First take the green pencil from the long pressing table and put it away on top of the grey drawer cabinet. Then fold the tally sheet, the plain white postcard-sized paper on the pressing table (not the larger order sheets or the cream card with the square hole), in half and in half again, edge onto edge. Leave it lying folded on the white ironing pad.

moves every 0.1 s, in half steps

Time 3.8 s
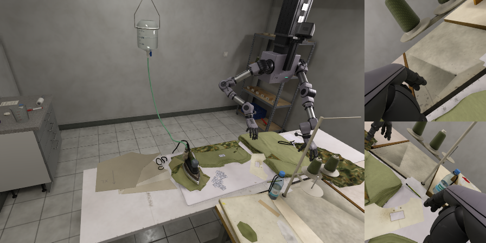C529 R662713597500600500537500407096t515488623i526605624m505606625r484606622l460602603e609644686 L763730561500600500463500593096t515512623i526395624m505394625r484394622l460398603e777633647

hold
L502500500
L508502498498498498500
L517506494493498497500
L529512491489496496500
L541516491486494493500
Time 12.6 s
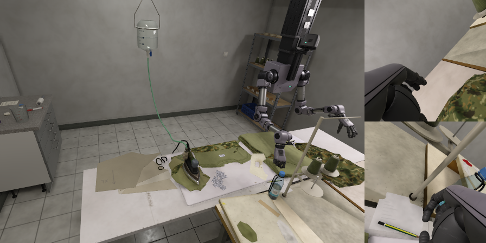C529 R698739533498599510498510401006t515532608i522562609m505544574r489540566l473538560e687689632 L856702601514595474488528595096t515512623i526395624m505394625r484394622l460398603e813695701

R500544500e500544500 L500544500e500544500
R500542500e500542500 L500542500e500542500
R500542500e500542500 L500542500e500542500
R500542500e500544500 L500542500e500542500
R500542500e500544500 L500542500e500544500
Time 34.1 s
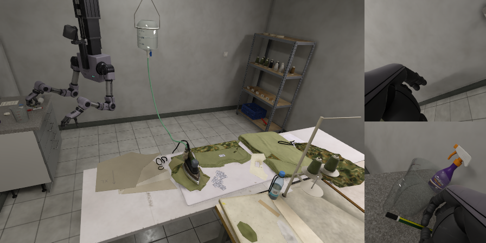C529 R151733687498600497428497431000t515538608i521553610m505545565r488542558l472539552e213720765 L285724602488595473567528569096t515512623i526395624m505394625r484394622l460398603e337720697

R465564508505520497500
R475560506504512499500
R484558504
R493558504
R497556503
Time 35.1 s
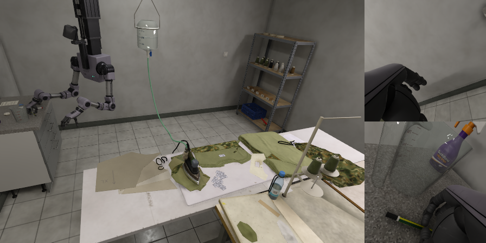C529 R145753689500600500422500438000t515538608i521553610m505545565r488542558l472539552e214720767 L285724602488595473567528569096t515512623i526395624m505394625r484394622l460398603e337720697

R500504500
R500510500
R500512500
R500512500
R500512500
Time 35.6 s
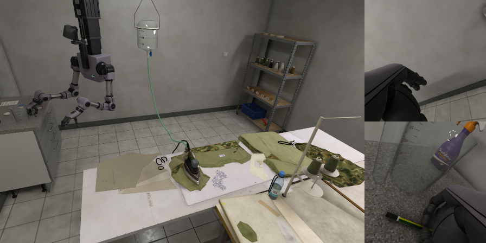C529 R145756689500600500422500438000t515538608i521553610m505545565r488542558l472539552e214720767 L285724602488595473567528569096t515512623i526395624m505394625r484394622l460398603e337720697

R500512500
R500512500
R502498502
R502498502
hold
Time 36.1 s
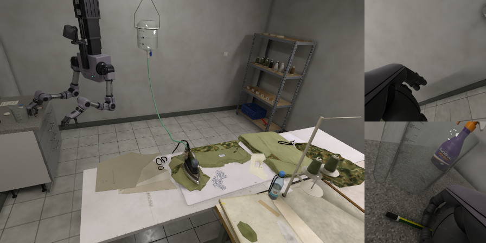C529 R145756689500600500422500438000t515538608i521553610m505545565r488542558l472539552e214720767 L285724602488595473567528569096t515512623i526395624m505394625r484394622l460398603e337720697

hold
R500500500
hold
Rt501502499i500498498
Rt500500499i500499500
Rt500499500i500501500
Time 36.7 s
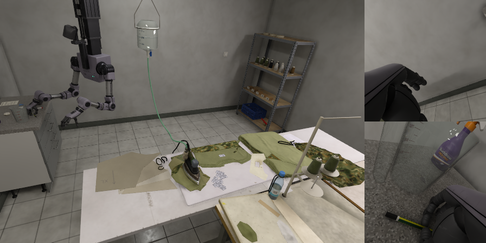C529 R145756689500600500422500438000t515538608i521553610m505545565r488542558l472539552e214720767 L285724602488595473567528569096t515512623i526395624m505394625r484394622l460398603e337720697

Rt500499500
Rt500499500i500502500
Rt500498500i500502500
Rt500495500i500506500
Rt501493500i501508500m500499505r500499504l500499504
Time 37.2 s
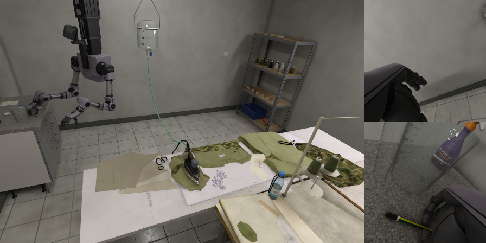C529 R145756689500600500422500438001t515535608i522556610m505545565r488542558l472539552e214720767 L285724602488595473567528569096t515512623i526395624m505394625r484394622l460398603e337720697

Rt501495500m500500506r500499505l500498505
Rm500500506r500499505l500498505
Ri500501500m500500505r500499505l500499504
Rl500500503
hold
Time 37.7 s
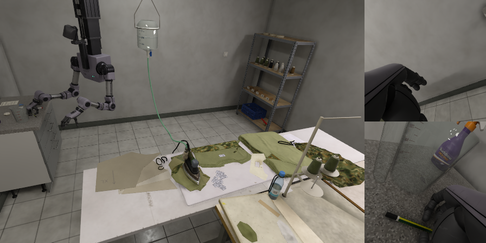C529 R145756689500600500422500438009t516530608i522563610m505544573r489541565l473537558e214720767 L285724602488595473567528569096t515512623i526395624m505394625r484394622l460398603e337720697

Rm500500501
hold
hold
R500482500
R500462500
R500434500
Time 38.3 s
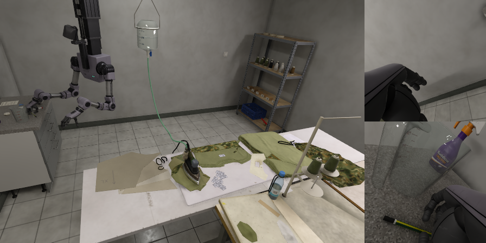C529 R145753689500600500422500438009t516530608i522563610m505544574r489541566l473538559e214720767 L285724602488595473567528569096t515512623i526395624m505394625r484394622l460398603e337720697

R502414500
R513408495498496500500
R525410492496492501500
R539422491495482503500
R547430489493474506500
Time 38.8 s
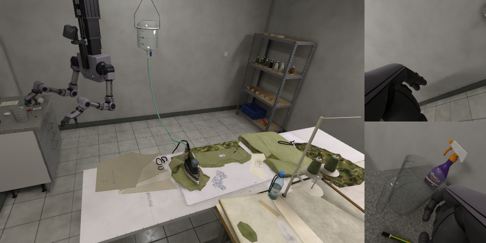C529 R151729687497600497428496431009t516530608i522563610m505544574r489541566l473538559e212719764 L285724602488595473567528569096t515512623i526395624m505394625r484394622l460398603e337720697

R557428487492468508500
R562424484491466506500
R564422484491468506500
R558426485491470506500
R539452491495480503500
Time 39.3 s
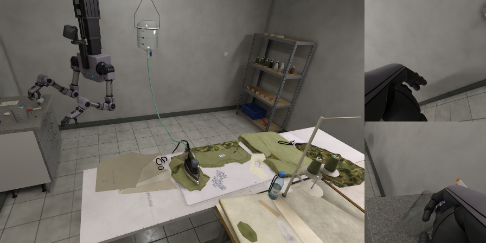C529 R166710684493599488450486415009t516530608i522563610m505544574r489541566l473538559e218719757 L285724602488595473567528569096t515512623i526395624m505394625r484394622l460398603e336720697

hold
hold
hold
Rt501489509i499493502m500495501r500496502l501497502
Rt504494510i500495502m500499505r500500507l500500506
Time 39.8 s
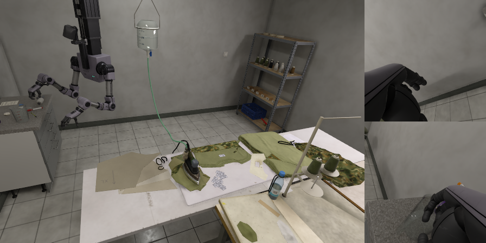C529 R167709683493599487451486414011t516525613i522560611m505542575r489539567l473536560e219719756 L285724602488595473567528569096t515512623i526395624m505394625r484394622l460398603e337720697

R500500500t503494509i500501503m500503509r500502508l500501507
Rt501491507i500506504m500503509r500502509l500502508
Rt499487506m500504509r500503509l500502508
Rt498485505i500504504m500505509r500504509l500503508
Rt498486503i500503503m500506509r500505509l499504508
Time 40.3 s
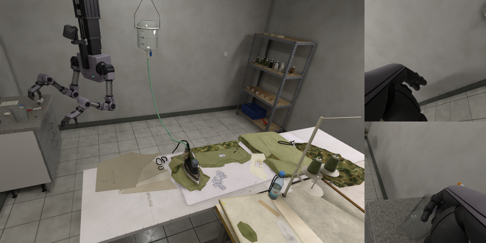C529 R167709683493599487451486414032t517509624i522565617m505547589r489543581l473539573e219719756 L285724602488595473567528569096t515512623i526395624m505394625r484394622l460398603e337720697

Rt498488502i500503503m500507509r500505509l499504508
Rt499490501i500504503m500507509r500506508l499505507
Rt499490500i500504503m500508508r500507508l499506507
Rt499492499i500504503m500509508r499508508l499506507
Ri500504502m500510507r499508508l499507507
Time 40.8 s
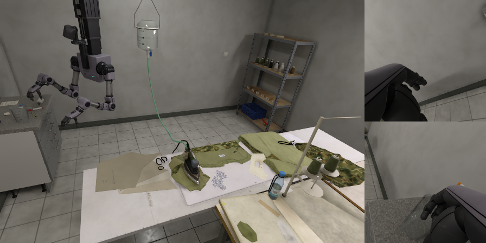C529 R167709683493599487451486414057t515493624i523571621m505559603r488553595l471547585e219719756 L285724602488595473567528569096t515512623i526395624m505394625r484394622l460398603e337720697

Ri500504502m500507506r499509507l499506506
Ri500505502m500505505r500507506l499505505 B498501500
Ri500504502m500503505r500505505l499503504 B493503499
Ri500504502m500502504r500503504l500502504 B488505497
Ri500504502m500502504r500502504l500502503 B483506496
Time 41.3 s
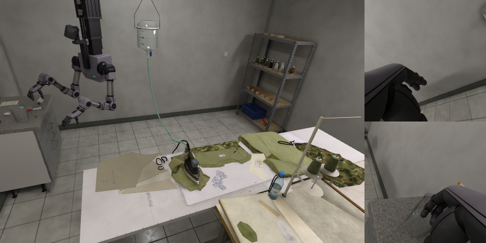C529 R169709686493599488451486414066t515492624i523578625m505567611r487562604l470554593e221719758 L287724604488595473567528569096t515512623i526395624m505394625r484394622l460398603e338720699

Rm500503504r500502504l500502503 B479508496
Rm500503504r500502504l500502503 B474510495
Rm500503504r500503504l500502503 B469513494
Rm500503504r500503504l500502503 B464514493
Rm500503504r500503504l500502503 B460516492
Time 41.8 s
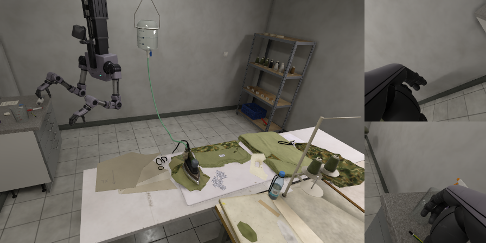C529 R181709699493599488449486415069t515491624i523580626m505571617r487566610l470557597e233719769 L297724615488595473568528567096t515512623i526395624m505394625r484394622l460398603e349720708

Rm500503504r500503504l500503503 B457517491
Rm500503504r500503504l499503503 B453519491
Rm500504503r500503503l499503503 B449520490
Rm500504503r500504503l499503503 B446522489
Rm500504503r500504503l499503503 B443523488
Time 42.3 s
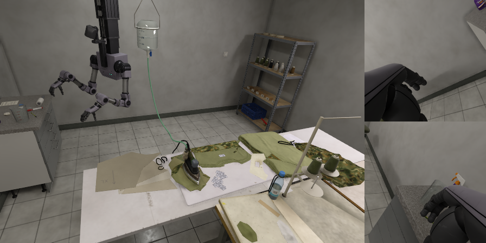C529 R198709718493599488446486417072t515491624i523580626m505577622r487571615l469561602e254719788 L312724630487595473571528565096t515512623i526395624m505394625r484394622l460398603e369720722

Rm500504503r500504503l499503502 B440524488
Rr500504503l499504502 B437525488
Rr500504503l499504502 B434527487
Rr500504503 B432528486
Rr500504502l499503502 B431528486
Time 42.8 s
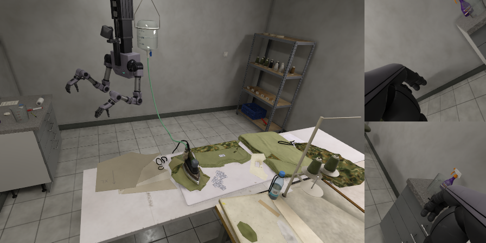C529 R228709747492599488442486420074t515492624i523580626m505581625r486578621l468567606e284719811 L337724653485595474574528561096t515512623i526395624m505394625r484394622l460398603e395720741

Rl499503502 B430528486
Rl499503502 B429529486
Rl499504501 B428529486
Rl499504501 B429529486
Rl499505501 B428529486
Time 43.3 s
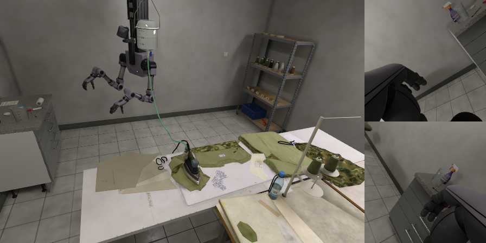C529 R259709775491599489438486423074t515492624i523580626m505581625r486580621l466574608e319719836 L363724676484595475577528558096t515512623i526395624m505394625r484394622l460398603e426720760

B428529485
Rl499504501 B429529486
Rl499504501 B431528486
Rl499504501 B430528486
B433527486
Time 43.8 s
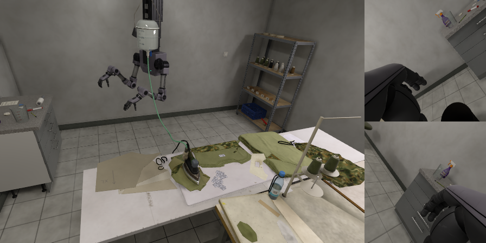C529 R292709801491599489434486426074t515492624i523580626m505581625r486580621l465580610e354719859 L390724696483595476580528554096t515512623i526395624m505394625r484394622l460398603e457720777

Rl500501500 B435527487
B437526488
B440524488
B443522488
B446521489
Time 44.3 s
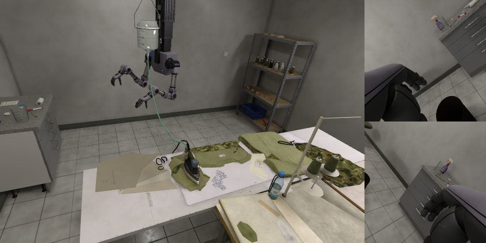C529 R320709822490599490431486429074t515492624i523580626m505581625r486580621l465581610e386719877 L414724713482595477582528550096t515512623i526395624m505394625r484394622l460398603e486720791

B449521490
B452520491
B456518491
B461515492
B465513493
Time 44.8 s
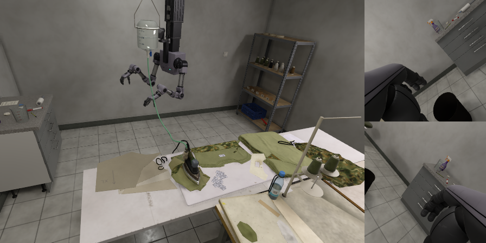C529 R342709836490599490428486432074t515492624i523580626m505581625r486580621l465581610e411719890 L433724724481595477584528547096t515512623i526395624m505394625r484394622l460398603e507720800

B469512494
B474510495
B479509496
B484507497
B488505498
